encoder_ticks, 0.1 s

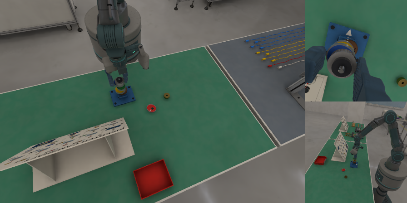R joints 29 23 119 6 39 -17, 432 -205 148, 1 7 -100, 30 95 7, 49. Torso joints 204. Base. Camera 828 -401 746, -33 34 -88, 62 78 7
2381,2308,3406,2119,2494,1858,49,204,0,0,2048

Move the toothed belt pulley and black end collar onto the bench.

2381,2308,3410,2117,2486,1858,9,204,0,0,2048
